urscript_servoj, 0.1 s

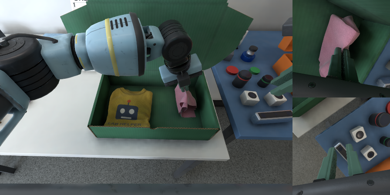R joints 148 72 -103 128 96 -89 -14, 427 -322 989, 21 1 -98, 92 -35 19, 19. L joints 115 2 -89 80 83 -69 87, 521 -132 871, 11 -34 -93, 13 -93 36, 3. Torso joints 367. Base. Head 0 54. Camera 201 0 1258, 58 0 -81, 0 -100 0
servoj([2.5917, 1.2564, -1.8007, 2.2357, 1.6746, -1.5486, -0.2467]) # right
rq_move(211) # right
servoj([2.0049, 0.0336, -1.5562, 1.3918, 1.4452, -1.1983, 1.5118]) # left
rq_move(249) # left
set_torso([0.367])
set_base([0.000, 0.000, 0.0000])
set_head([0.0010, 0.9500])

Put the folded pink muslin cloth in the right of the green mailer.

servoj([1.9757, 0.0761, -1.5571, 1.4206, 1.4383, -1.1743, 1.4887]) # left
rq_move(254) # left
